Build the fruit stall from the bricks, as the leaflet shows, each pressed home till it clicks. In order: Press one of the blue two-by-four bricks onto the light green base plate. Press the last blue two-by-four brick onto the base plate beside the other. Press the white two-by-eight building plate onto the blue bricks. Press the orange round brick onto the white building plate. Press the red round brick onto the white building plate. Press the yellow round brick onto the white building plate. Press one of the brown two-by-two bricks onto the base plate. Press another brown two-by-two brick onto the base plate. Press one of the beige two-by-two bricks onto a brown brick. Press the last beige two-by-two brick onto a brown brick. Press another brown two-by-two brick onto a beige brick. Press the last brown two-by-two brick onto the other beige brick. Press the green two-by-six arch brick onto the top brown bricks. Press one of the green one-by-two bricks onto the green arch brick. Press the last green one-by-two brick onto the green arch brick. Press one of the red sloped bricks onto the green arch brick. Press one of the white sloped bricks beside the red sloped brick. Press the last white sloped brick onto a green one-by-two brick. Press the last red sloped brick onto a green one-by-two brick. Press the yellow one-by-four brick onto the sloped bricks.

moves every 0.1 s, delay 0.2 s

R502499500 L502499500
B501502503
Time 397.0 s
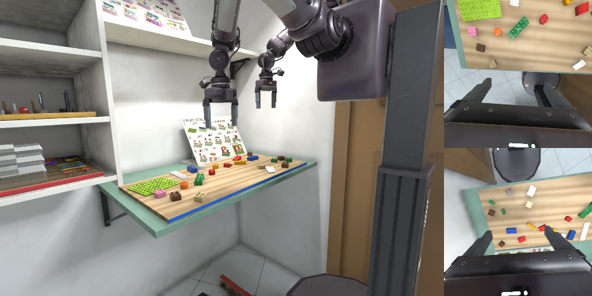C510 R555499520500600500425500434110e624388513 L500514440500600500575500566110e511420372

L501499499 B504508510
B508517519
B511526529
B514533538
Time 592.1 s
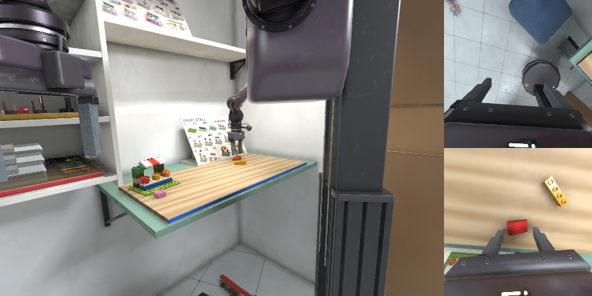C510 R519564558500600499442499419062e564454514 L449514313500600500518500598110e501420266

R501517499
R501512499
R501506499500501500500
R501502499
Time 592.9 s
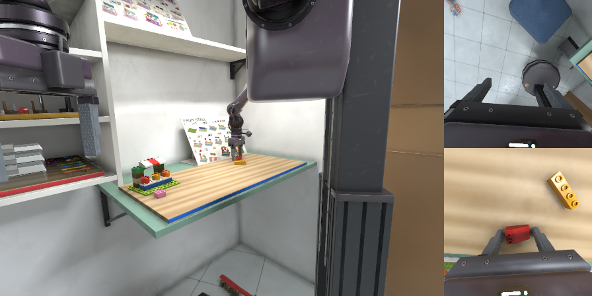C510 R520572558500600500440500420062e558453515 L449514313500600500518500598110e501420266

R501499499500500500460
hold
hold
R501499499500500500460
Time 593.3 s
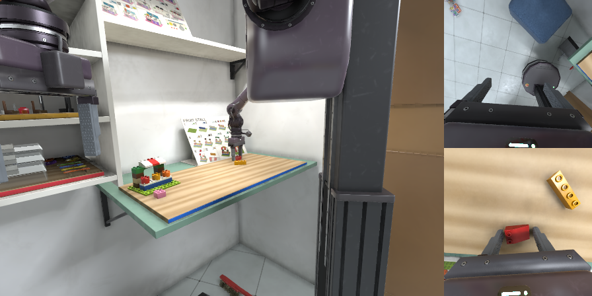C510 R520572558500600500440500420055e558453515 L449514313500600500518500598110e501420266

R500499499500500500490
R500499499500500500490
R501499499500500500490
hold
R501500499
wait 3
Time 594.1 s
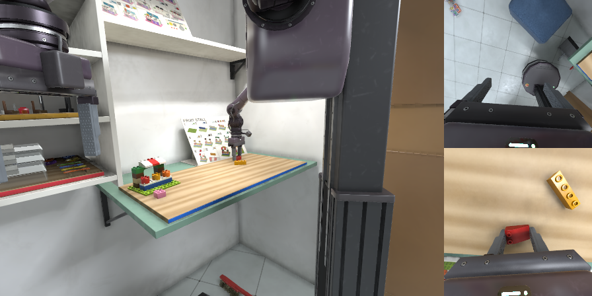C510 R519572558500600500440500420047e558453515 L449514313500600500518500598110e501420266

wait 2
R500487498500499500500
R497473495500498500500e516495498
R487468484500494500500e515494497
R476469471500489500500
R466477462500485500500
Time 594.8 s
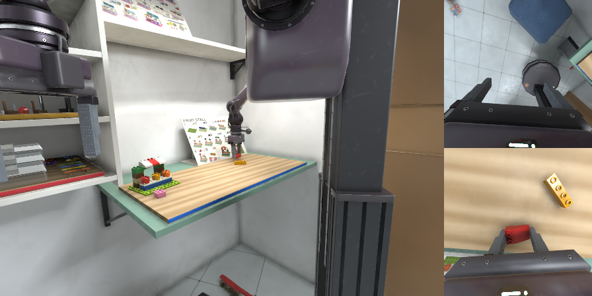C510 R519566557500600500441500419047e562452514 L449514313500600500518500598110e501420266

R461486458500483500500
R460490457500483500500
R461491456499483500500
R461491456499483500500
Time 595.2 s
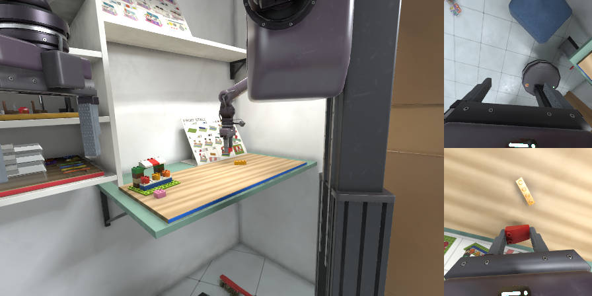C510 R505556542500600501460501408047e563451514 L449514313500600500518500598110e501420266

R461490456500483500500
R461490456500482500500
R461490456500482500500
R461490456499483500500
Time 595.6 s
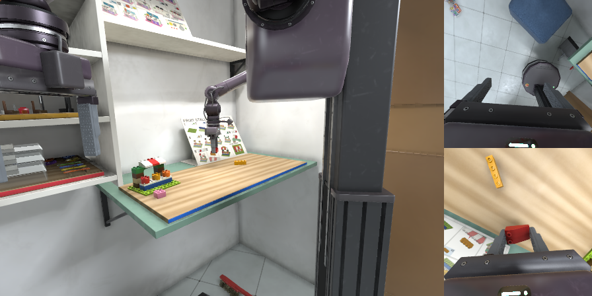C510 R484552520500600500489500401047e549452516 L449514313500600500518500598110e501420266

R460490456499483500500e455498498
R461490456500483500500
R461489457500483501500
R461490457500483500500
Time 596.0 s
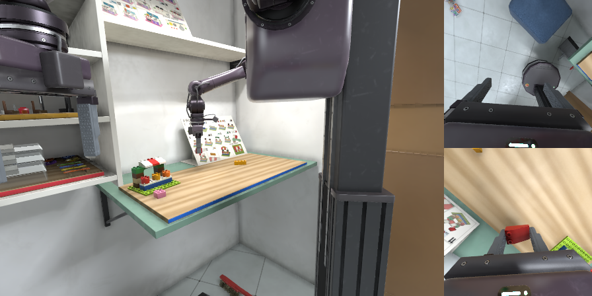C510 R468548503500600500513500401047e536452516 L449514313500600500518500598110e501420266

R461491457500482500500
R461491456500482500500e449494478
R461491456500483501500e449483472 Le498499501
R461492457500483501500e452481468
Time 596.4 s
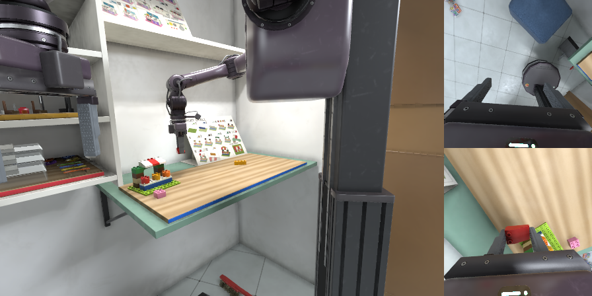C510 R450544484500600500539500408047e514452511 L449514313500600500518500598110e501420266

R461492457500483501500e454488462
R461493457500483500500
R463496459500483500500
R470504466499486500500
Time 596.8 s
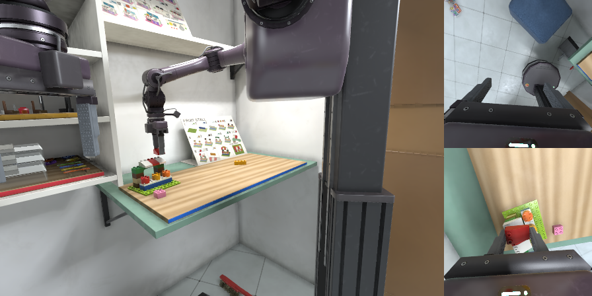C510 R430541463500600500565500424047e489445492 L449514312500600500518500598110e501420265

R479513475499490501500
R489518488500495501500
R498519498
R502512501
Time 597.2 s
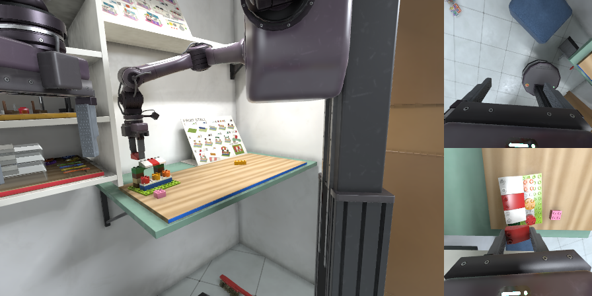C510 R418543449501600500577499437047e480447481 L449514312500600500518500598110e501420265

hold
hold
hold
hold
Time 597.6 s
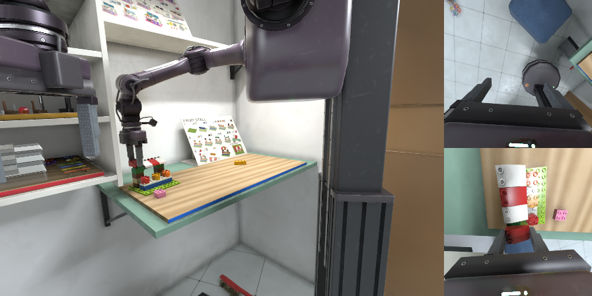C510 R417548449500600500578500438047e479450479 L449514313500600500518500598110e501420265

hold
R502499502
R503500503
hold
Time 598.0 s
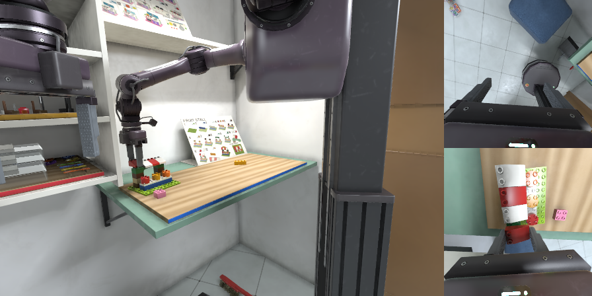C510 R417548449500600500578500438047e478450479 L449514312500600500518500598110e501420265

hold
R501499501
hold
R502500502
R504502504
R505504505
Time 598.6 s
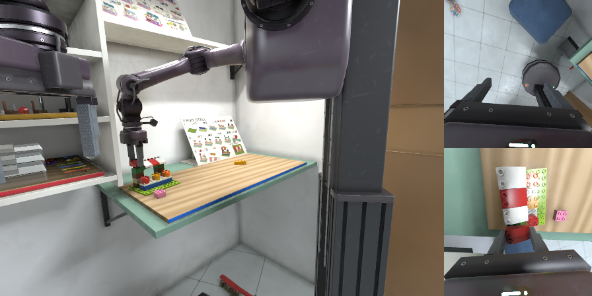C510 R417548449500600500578500438047e479450479 L449514312500600500518500598110e501420265

R503504504
R501504502
R501507501
R502509501
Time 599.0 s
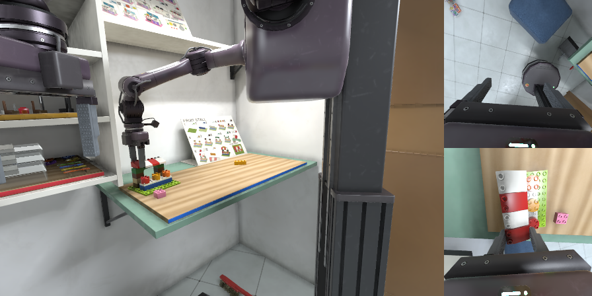C510 R418550451500600500578500438047e479451480 L449514312500600500518500598110e501420265

hold
hold
R502503501
R502500501500500500510
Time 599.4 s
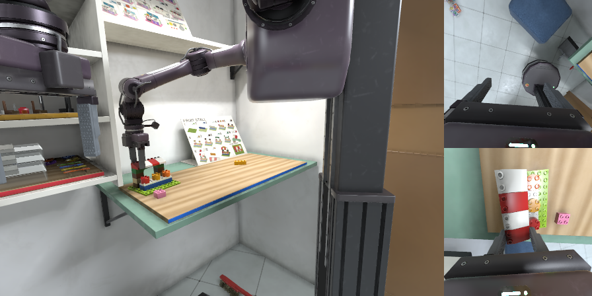C510 R418551451500600500578500437047e479451480 L449514312500600500518500598110e501420265

R502499501
hold
hold
hold
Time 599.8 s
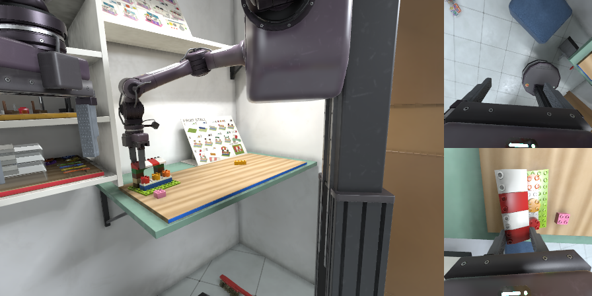C510 R418551451500600500578500437047e479451480 L449514312500600500518500598110e501420266

hold
R501497500
R501485500
R503473502499500500473e503484504
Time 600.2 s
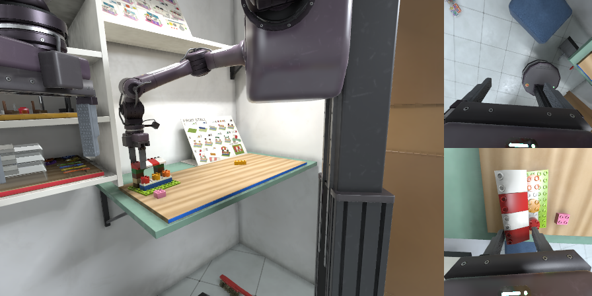C510 R418551451500600500578500437057e479451480 L449514312500600500518500598110e501420265

R515474511499503500500 Le497498502
R529481522500506500500
R539492531500509500500
R546503536500511500500
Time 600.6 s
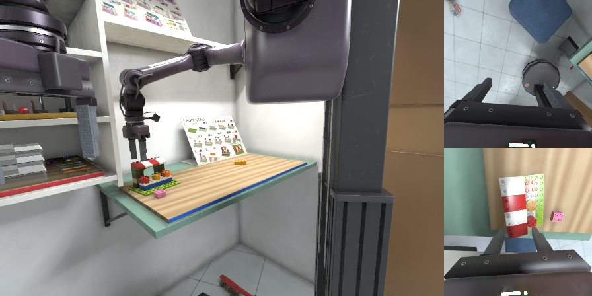C510 R420542452500600500577500436057e482445484 L449514312500600500518500598110e502421265

R549507538500512500500
R549508538500512499500
R549509537500511499500
R549510537500511500500
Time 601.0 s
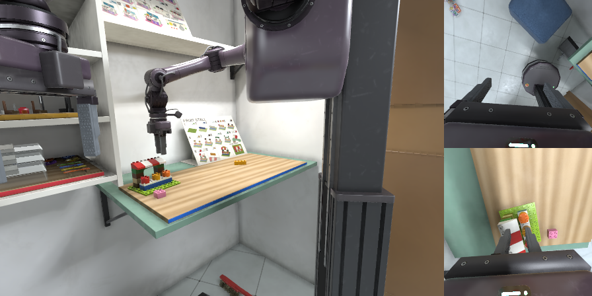C510 R439542467499600500566501424030e499445502 L449514313500600500518500598110e501420265

R548509537500512500500
R548509537500512499500
R548510537500511499500
R548510536500511500500
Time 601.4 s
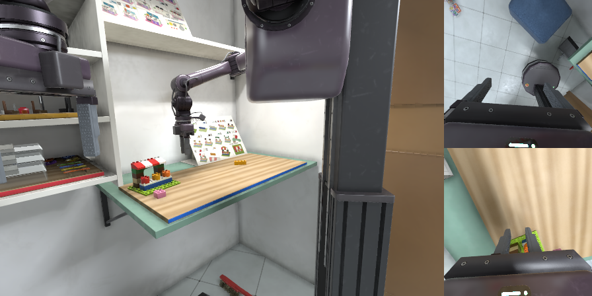C510 R461546484500600500551500414030e523448513 L449514313500600500518500598110e501420265

R548509536500512500500
R548509536500512500500
R548509536500511500500
R548509537500511500500
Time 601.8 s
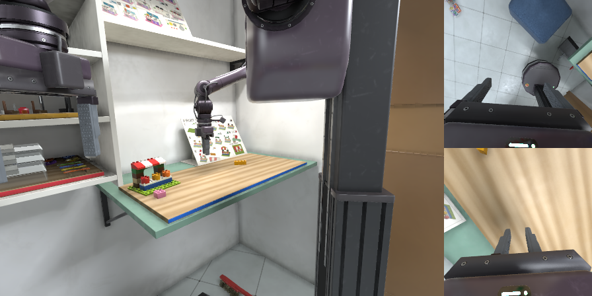C510 R485551502500600500532500405030e554452516 L449514313500600500518500598110e501420266

R547509537501512500500e543506487
R547510536501512500500e538508485
R545511533500510500500
R540512530500509500500
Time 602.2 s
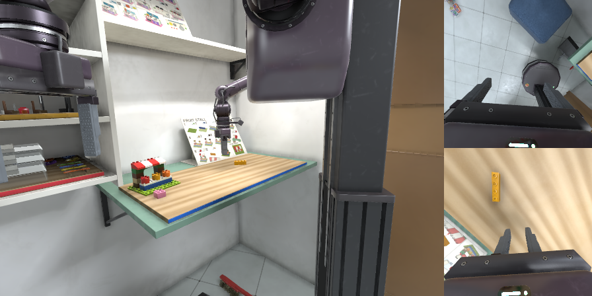C510 R504555517500600500517500401030e570454512 L449514313500600500518500598110e501420266

R528515521500507499500
R515515511500504500500
R507510505
hold
